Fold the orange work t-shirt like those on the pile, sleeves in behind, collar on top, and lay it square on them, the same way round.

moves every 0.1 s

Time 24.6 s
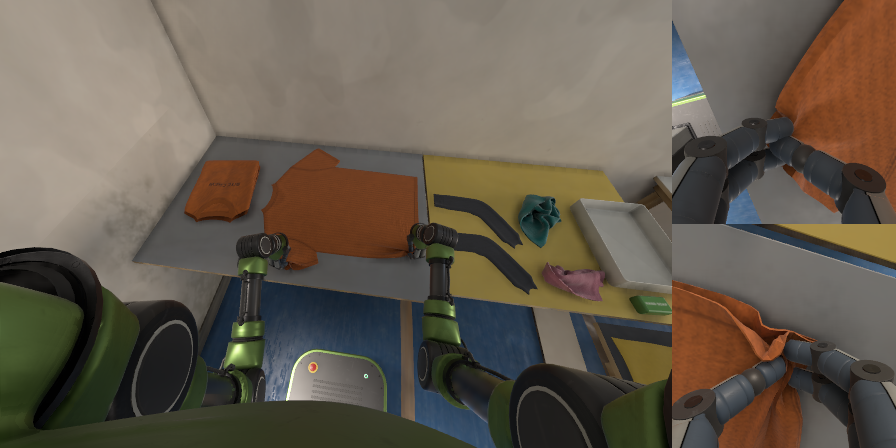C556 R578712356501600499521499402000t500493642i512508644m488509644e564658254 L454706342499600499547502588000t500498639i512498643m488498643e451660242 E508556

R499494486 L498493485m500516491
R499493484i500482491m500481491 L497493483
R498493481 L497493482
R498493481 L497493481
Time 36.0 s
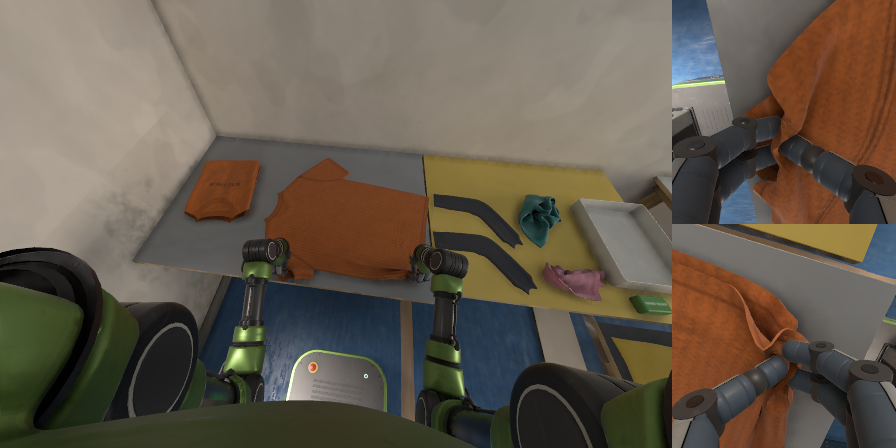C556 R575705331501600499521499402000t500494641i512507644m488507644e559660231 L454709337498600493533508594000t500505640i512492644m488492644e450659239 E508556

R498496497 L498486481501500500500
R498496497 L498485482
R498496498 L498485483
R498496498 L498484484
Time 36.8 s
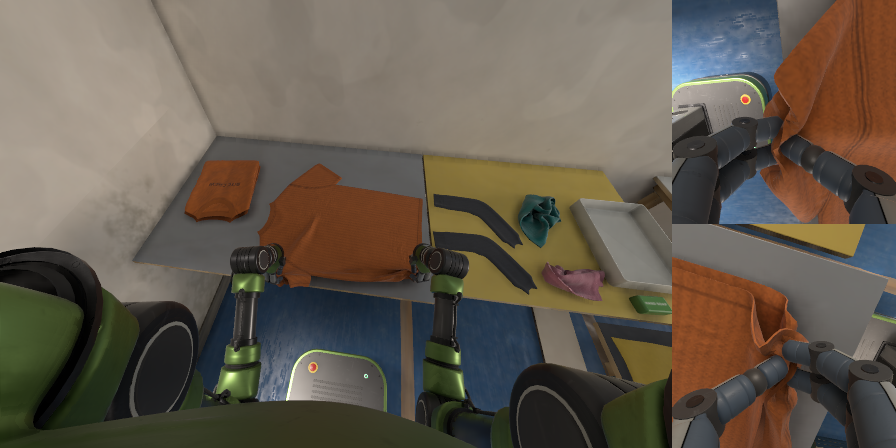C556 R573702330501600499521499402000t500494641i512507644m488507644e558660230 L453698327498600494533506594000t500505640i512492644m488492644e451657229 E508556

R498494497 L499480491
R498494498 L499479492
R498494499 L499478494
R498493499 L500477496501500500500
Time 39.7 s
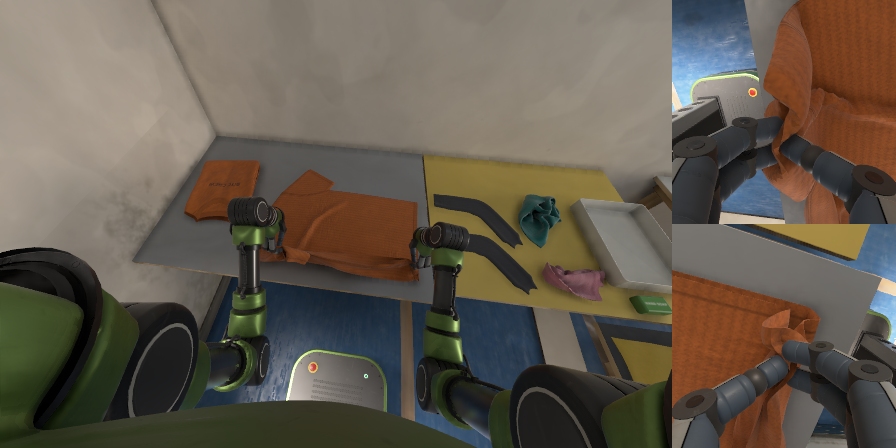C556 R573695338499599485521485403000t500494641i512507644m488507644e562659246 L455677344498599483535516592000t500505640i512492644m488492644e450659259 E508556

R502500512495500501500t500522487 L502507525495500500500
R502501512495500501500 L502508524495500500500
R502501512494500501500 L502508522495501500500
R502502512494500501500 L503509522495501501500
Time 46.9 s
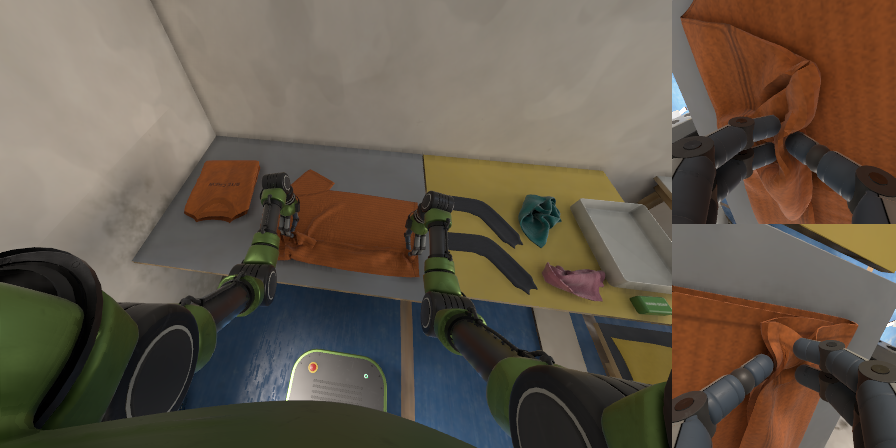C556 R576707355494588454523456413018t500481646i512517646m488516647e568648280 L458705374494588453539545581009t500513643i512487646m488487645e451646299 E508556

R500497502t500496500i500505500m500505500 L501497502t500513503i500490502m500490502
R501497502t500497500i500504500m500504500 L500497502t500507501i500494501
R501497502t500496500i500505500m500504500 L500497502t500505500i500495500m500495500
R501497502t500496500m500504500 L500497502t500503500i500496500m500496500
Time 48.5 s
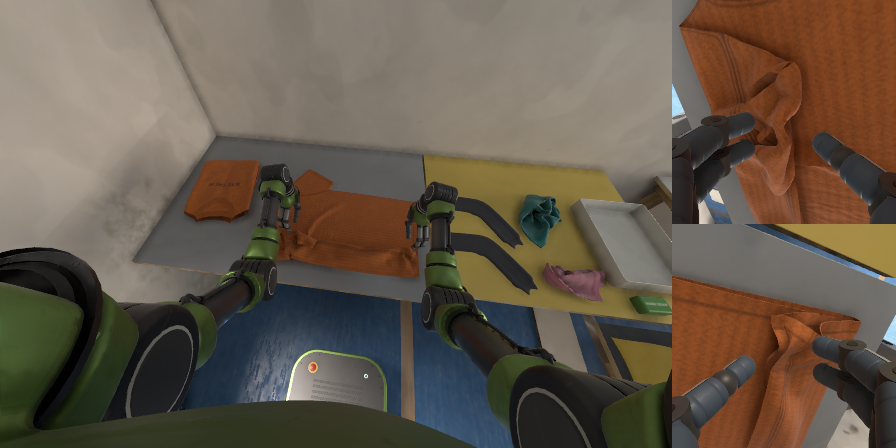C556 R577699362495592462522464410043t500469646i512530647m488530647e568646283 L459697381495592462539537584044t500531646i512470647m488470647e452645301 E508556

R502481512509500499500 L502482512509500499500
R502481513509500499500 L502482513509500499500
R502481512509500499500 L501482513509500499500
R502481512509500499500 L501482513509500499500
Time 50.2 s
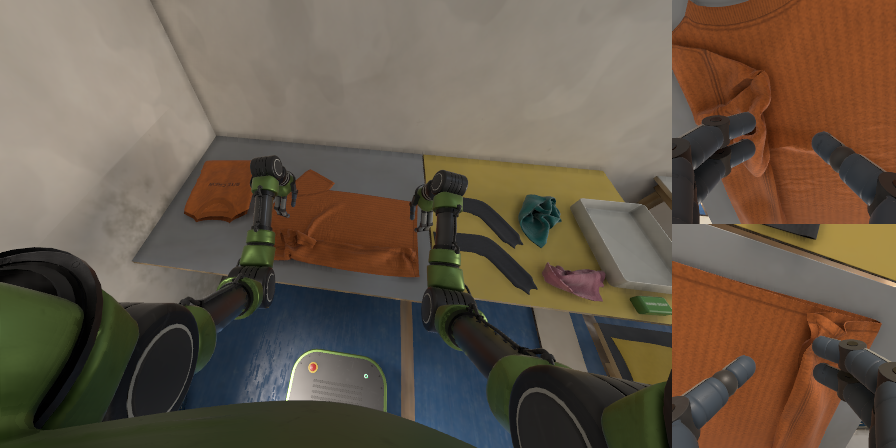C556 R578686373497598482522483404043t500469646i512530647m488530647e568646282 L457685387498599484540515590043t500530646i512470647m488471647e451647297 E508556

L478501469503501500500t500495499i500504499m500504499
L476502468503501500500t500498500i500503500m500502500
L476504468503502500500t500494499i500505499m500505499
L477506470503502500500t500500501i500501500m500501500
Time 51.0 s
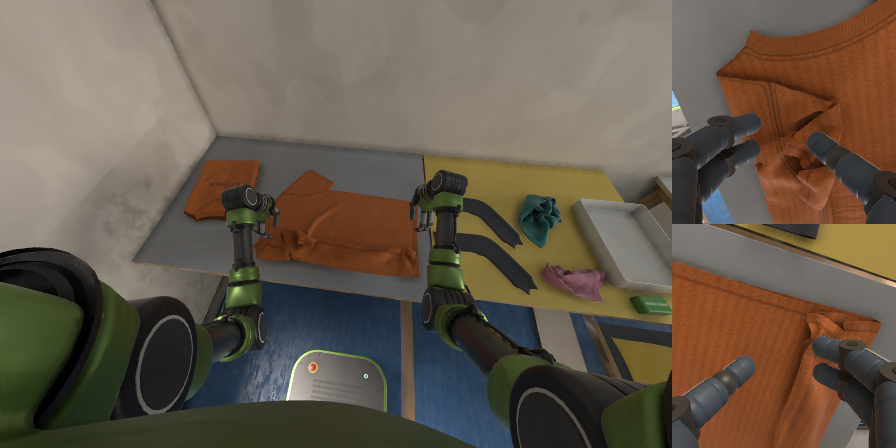C556 R578686373497598482522483404043t500469646i512530647m488530647e568646282 L441690367499600493544507590035t500527645i512474646m488475646e447657274 E508556

L485514479503502500500t500494499i500504500m500503500
L486515481503502500500t500498500i500502500m500502500
L489515484t500492498i500506499m500507499
L490515487502501500500t500501500i500500501m500500501
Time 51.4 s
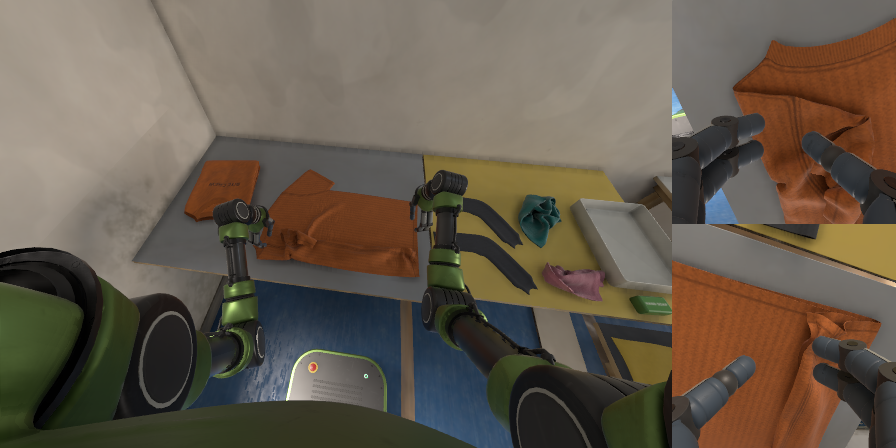C556 R578686373497598482522483404043t500469646i512530647m488530647e568646283 L437695361499600496545504589028t500522645i512477646m488477646e447659266 E508556

L494512490502501500500t500502501i500500501m500499501
L496508493
L498503496
L499501498
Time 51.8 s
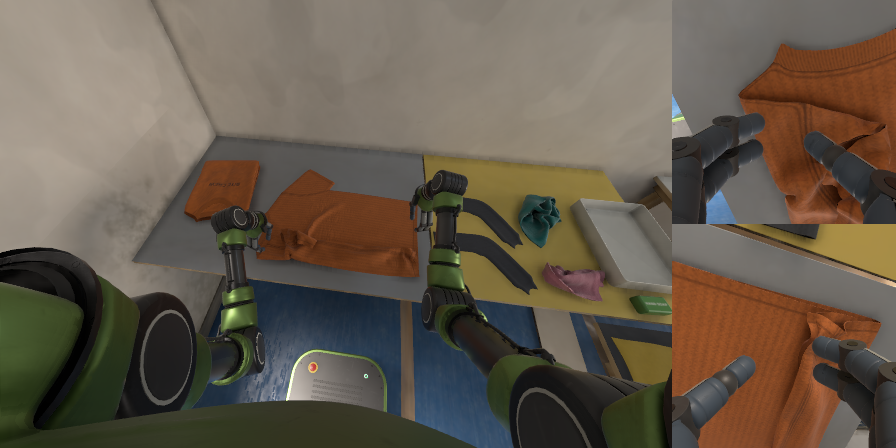C556 R578686373497598482522483404043t500469646i512530647m488530647e568646283 L435698359499600497546503589030t500524645i512477647m488477647e447659262 E508556

hold
hold
hold
L503508499
L506517499
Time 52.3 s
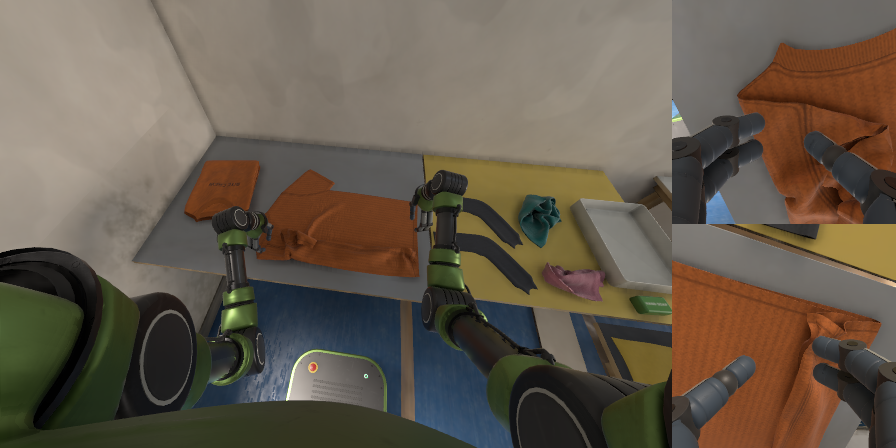C556 R578686373497598482522483404043t500469646i512530647m488530647e568646283 L436700359499600497546503589030t500524646i512477647m488477647e447659262 E508556

L507522499
L506520499
L505517499
L504514499
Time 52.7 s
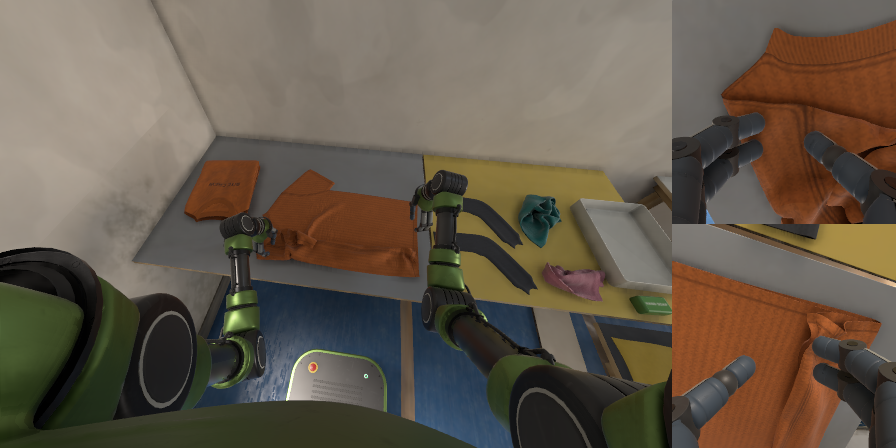C556 R578686373497598482522483404043t500469646i512530647m488530647e568646283 L438708359499600497546503589030t500524646i512477647m488477647e448659261 E508556

L502512499
L501509500
L500506499
L500503499
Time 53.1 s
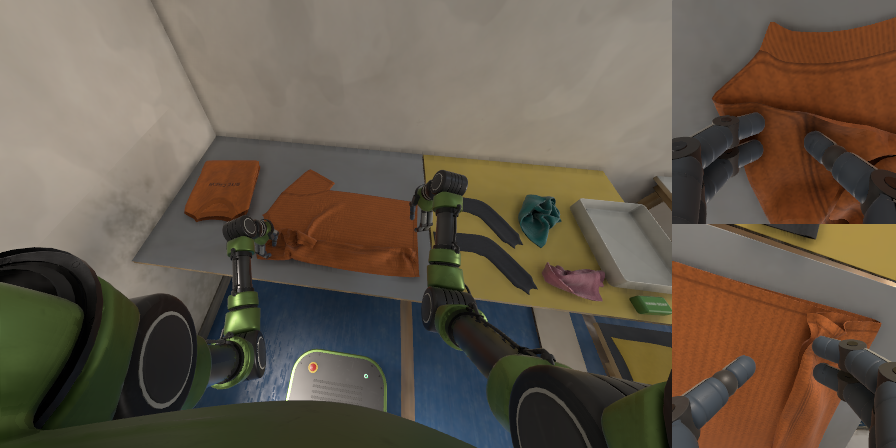C556 R578686373497598482522483404043t500469646i512530647m488530647e568646283 L438711359499600497546503589030t500524646i512477647m488477647e448659260 E508556

L499502499
L497501499
L494501499i500500499
L492501499m500500499
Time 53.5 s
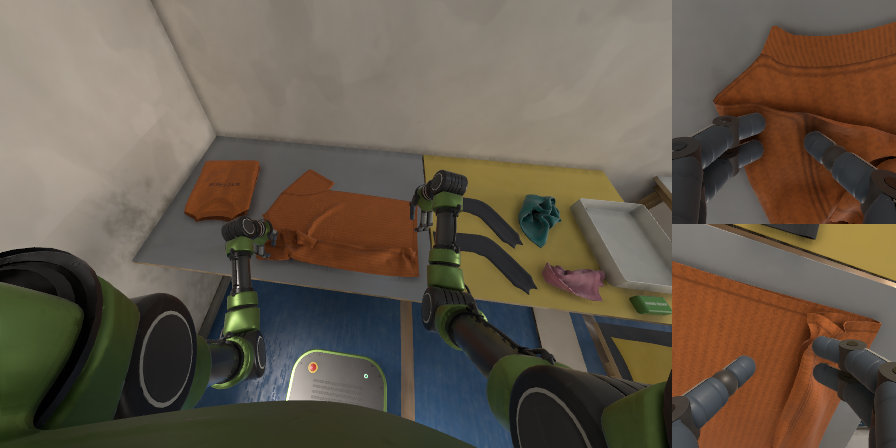C556 R578686373497598482522483404043t500469646i512530647m488530647e568646283 L437711359499600498546503589030t500524645i512477646m488477647e448659261 E508556

L490501498
L490501498i500499500m500499500
L489501498
L490501498
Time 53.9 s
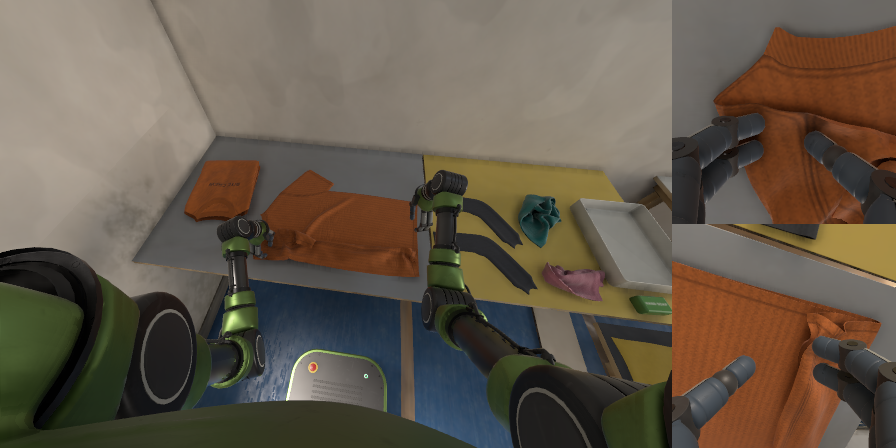C556 R578686373497598482522483404043t500469646i512530647m488530647e568646283 L434711359499600498546502589030t500524645i512477646m488477646e447659261 E508556

L490501499
L490501499
L491501499i500499501
L493500498
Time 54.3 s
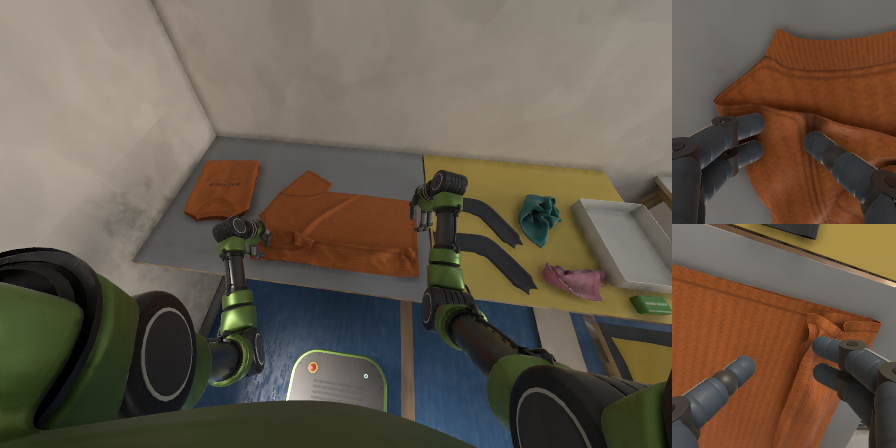C556 R578686373497598482522483404043t500469646i512530647m488530647e568646283 L430711359499600498546502589030t500524645i512477647m488477646e447659262 E508556

L496497498i500499501m500499501
L498493499
L500486500i500499500
L502481501i500500499
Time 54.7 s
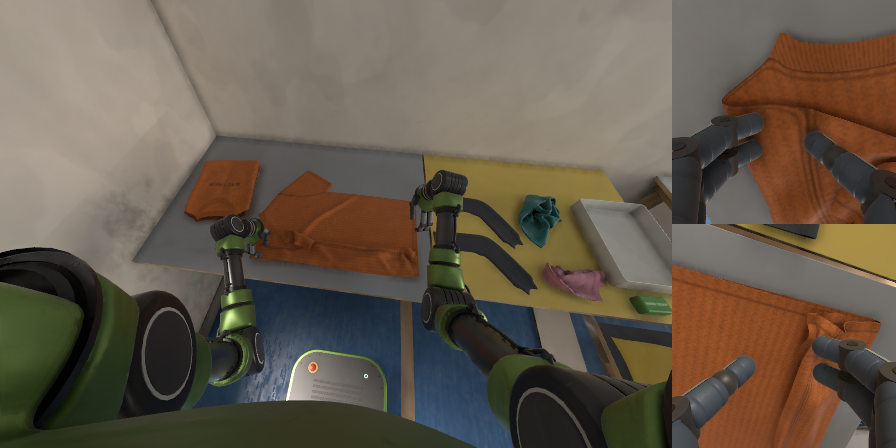C556 R578685373497598482522483404043t500469646i512530647m488530647e568646283 L430708359499600497546503589031t500524646i512476647m488476647e447659262 E508556

L505478501
L507479502
L509480503m500501499
L510482505
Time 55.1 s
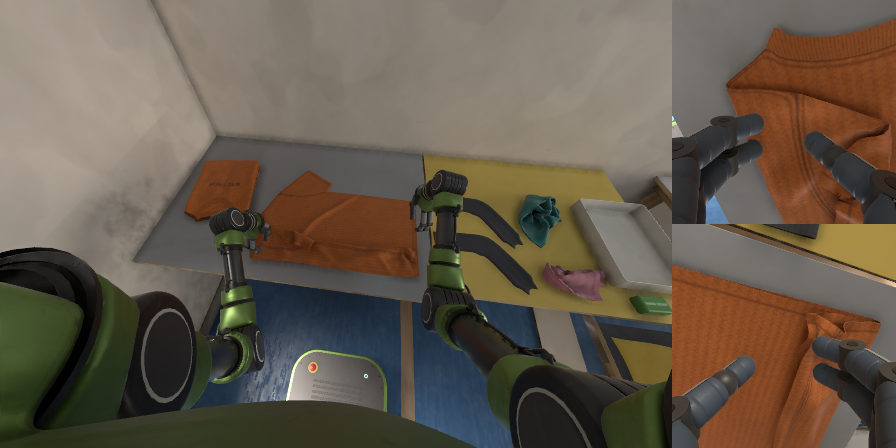C556 R578686373497598482522483404043t500469646i512530647m488530647e568646283 L433701360499600497546503589031t500524646i512476646m488477647e447659263 E508556

L512484506
L512486506
L511489505
L509492504
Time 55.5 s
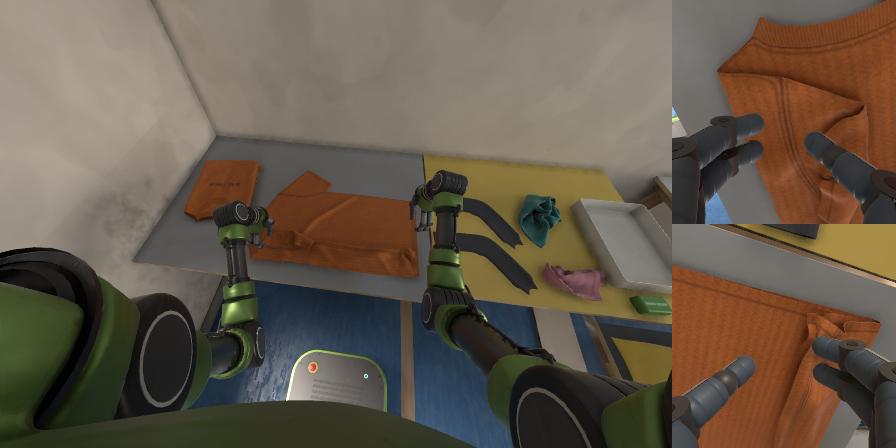C556 R578686373497598482522483404043t500469646i512530647m488530647e568646282 L437696362499600497546503589031t500524646i512476646m488477646e447659265 E508556

hold
hold
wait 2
L504499499501500500500m500499500
L509498498502499500500t500502500i500498500m500497500
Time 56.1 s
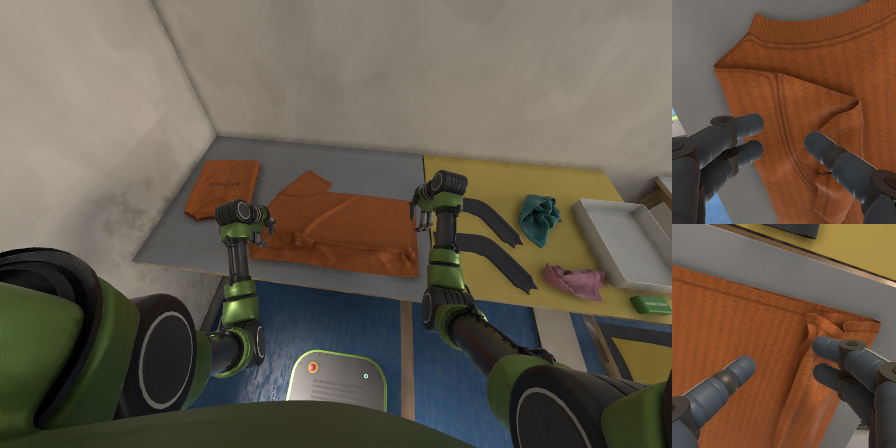C556 R578686373497598482522483404043t500469646i512530647m488530647e568646282 L438696363499600498546503589031t500524646i512476646m488477646e447659266 E508556

L518497497504499499500
L526497497505498499500t500504500i500496500m500496500
L531498497506497498500
L532500496507497498500t500504500i500496500m500496500
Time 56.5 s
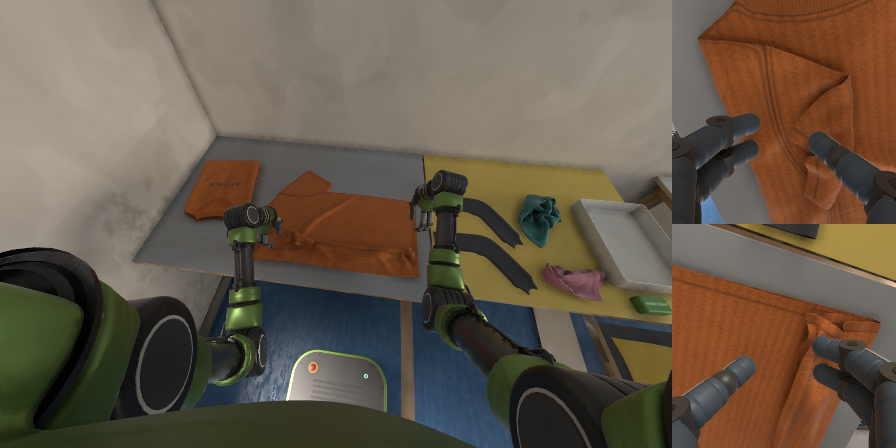C556 R578686373497598482522483404043t500469646i512530647m488530647e568646283 L446695362500600503544497590038t500528646i512473646m488473646e449659261 E508556

L530501496507497498500t500503500
L528503497507497498500t500504500i500496500m500496500
L525504498508497498500t500504500i500496500m500496500
L522506497508497498500t500504500i500496500m500496500
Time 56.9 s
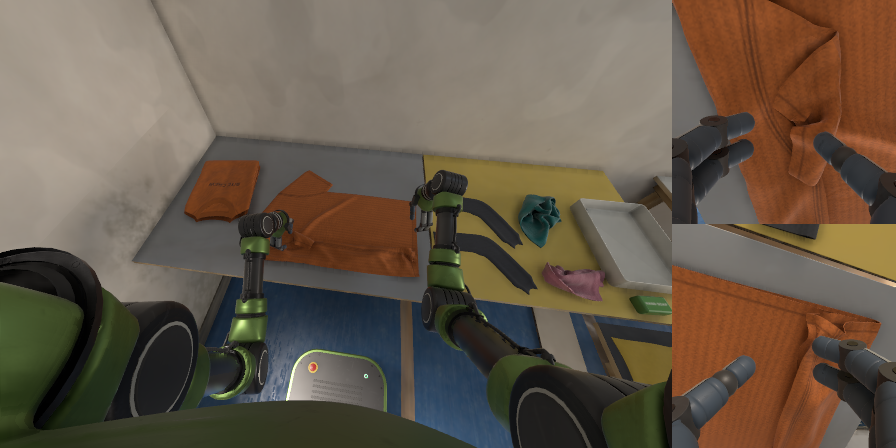C556 R578686373497598482522483404043t500469646i512530647m488530647e568646283 L457696362502599512540488591047t500532646i512469646m488469646e450660254 E508556

L519508497508497498500t500504500i500496500m500496500
L517510497507497498500t500504500i500496500m500496500
L513512497507497499500t500504500i500496500m500496500
L511513498507497499500t500504500i500496500m500496500
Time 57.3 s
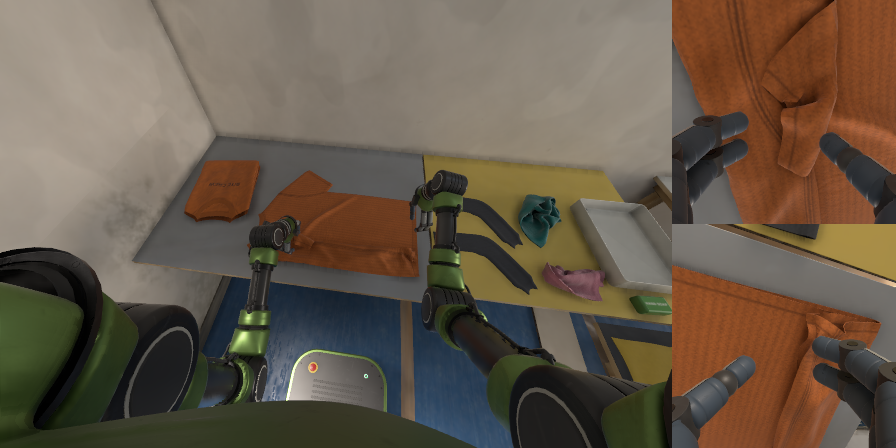C556 R578686373497598482522483404043t500469646i512530647m488530647e568646283 L463699361503598521537479591056t500537646i512464646m488464646e450660248 E508556

L507515498507497499500t500504500i500496500m500496500
L505514498507498498500
L502511498m500498500
L501508500503499499500
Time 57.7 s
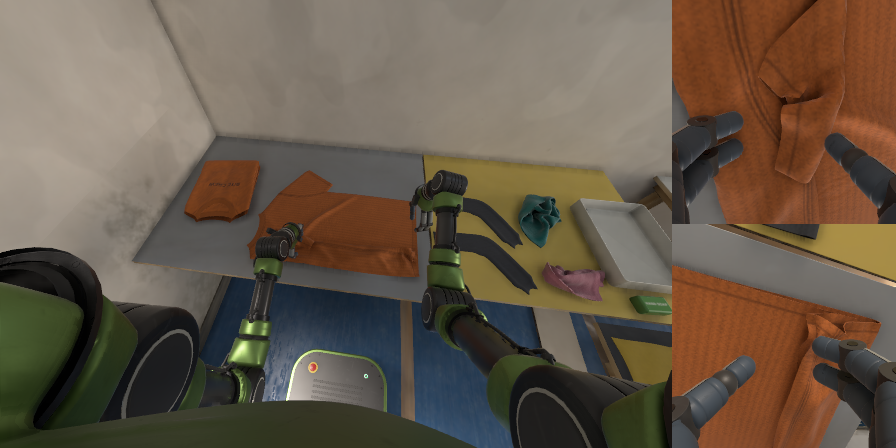C556 R578686373497598482522483404043t500469646i512530647m488530647e568646283 L465704361504596529534472590062t500540646i512461646m488461646e449660243 E508556

L501504507
L501501514
L501499519
L501499520
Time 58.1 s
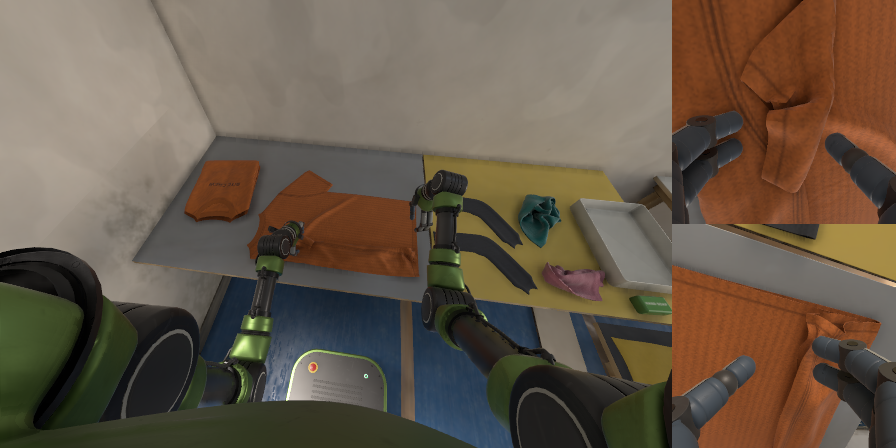C556 R578686373497598482522483404043t500469646i512530647m488530647e568646283 L466706365504595530533470590063t500541646i512461646m488461646e450660247 E508556

L501499520
L501499519
L501499519501500500500
L502499520
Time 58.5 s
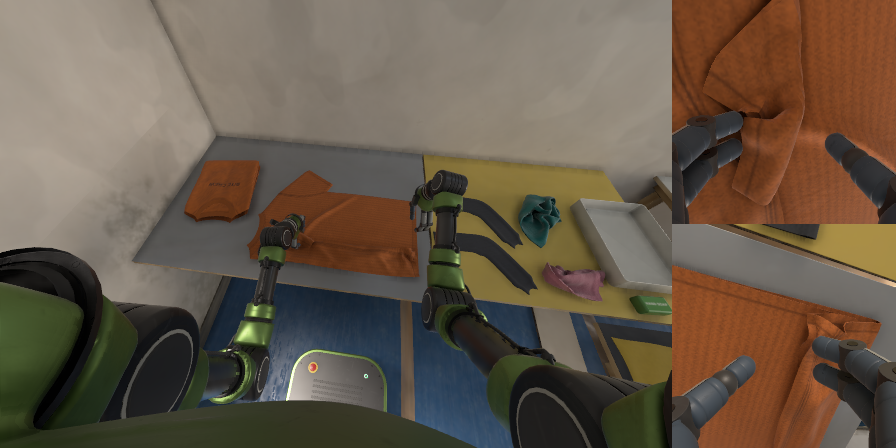C556 R578686373497598482522483404043t500469646i512530647m488530647e568646283 L466706373504595530533470590063t500541646i512461646m488461646e450660254 E508556

L502499520
L502499520
L501499519
L501499520
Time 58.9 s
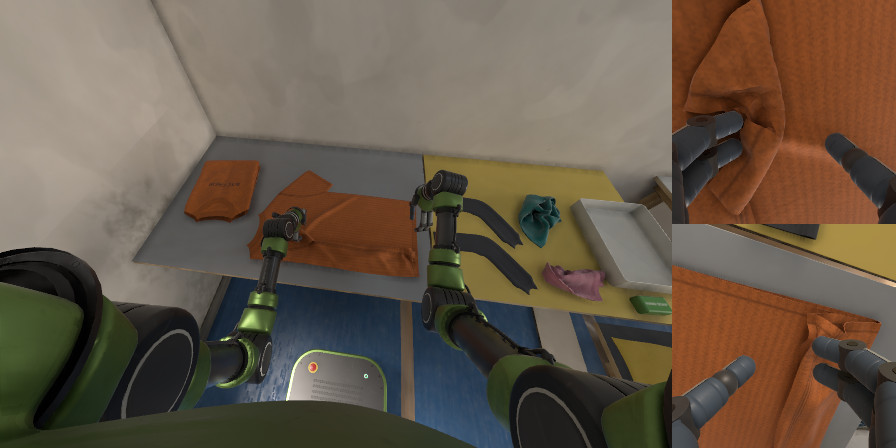C556 R578686373497598482522483404043t500469646i512530647m488530647e568646283 L467706380504595531533470589063t500541646i512461646m488461646e451659262 E508556

L501499520
L501499520
L501499520
L500499519
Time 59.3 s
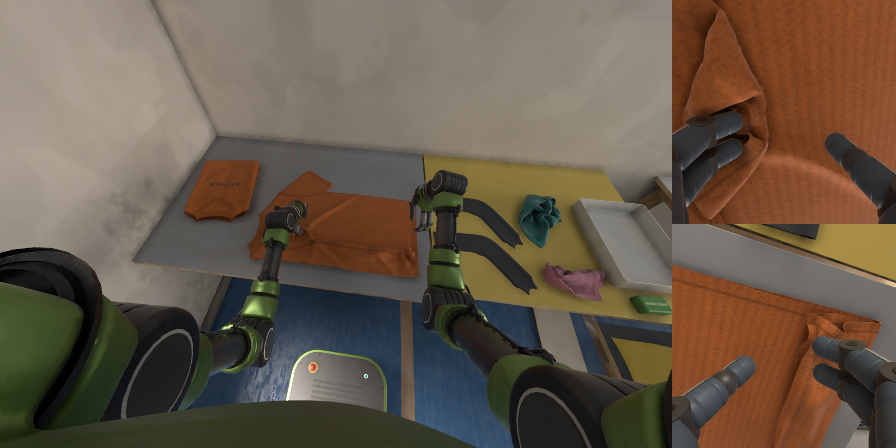C556 R578686373497598482522483404043t500469646i512530647m488530647e568646282 L468706388504595531533470589063t500541646i512461646m488460646e452658269 E508556

L500500519
L500500519
L500500520
L500500519
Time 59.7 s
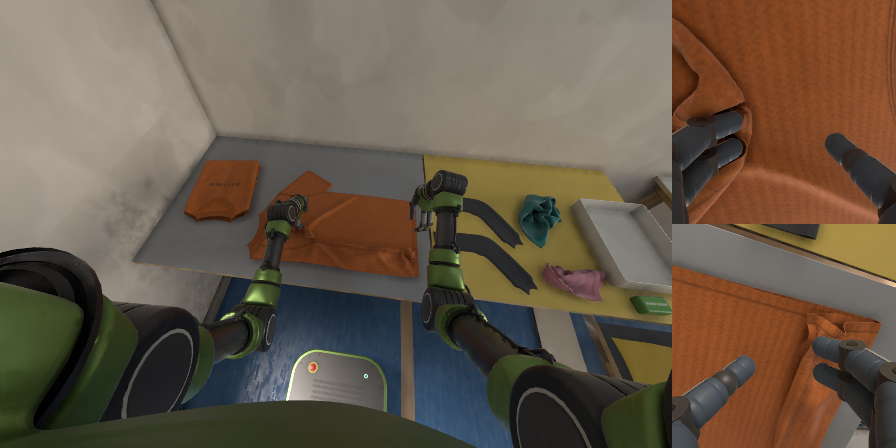C556 R578686373497598482522483404043t500469646i512530647m488530647e568646282 L468706396504595531533470589063t500541646i512461646m488460646e452656277 E508556

L500499520
L500499519
L499499520
L499499520
